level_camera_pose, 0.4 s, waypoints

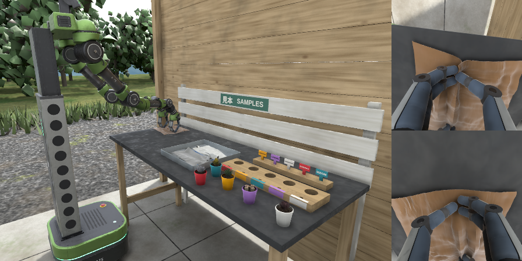R -170 505 1955, 0 100 0, -80 0 -60, 0, tips 0 -7 142, 12 10 145, -12 9 145. L -279 505 2099, -1 100 -1, 79 1 61, 0, tips 0 6 142, 12 -7 144, -12 -6 144. Base. Camera 1320, 0 25 97, 100 1 0
R457626739500600500420500440000t500500500i500500500m500500500 L430626775499600499579501561000t500500500i500500500m500500500 B500500500

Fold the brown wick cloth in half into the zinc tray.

R458627739500600500420499440000t500510495i500492496m500488496 L430627775499600499579501561000t500480487i500518491m500518491
